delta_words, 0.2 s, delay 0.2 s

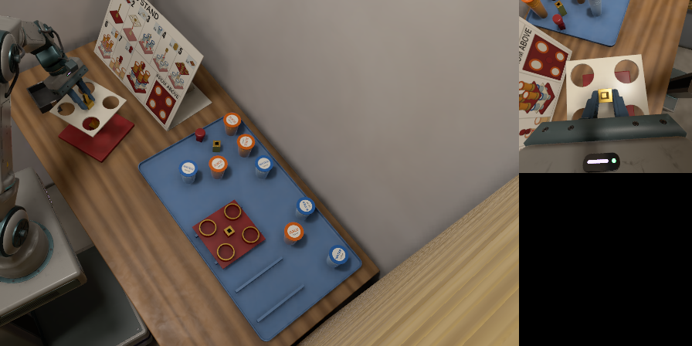R -372 1170 821, 44 87 -24, -50 0 -87, 24. Base. Camera 1330, 10 88 46, 99 -12 0

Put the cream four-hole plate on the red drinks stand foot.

R down 67 near 1 tipaway 0 close 24 B500500500
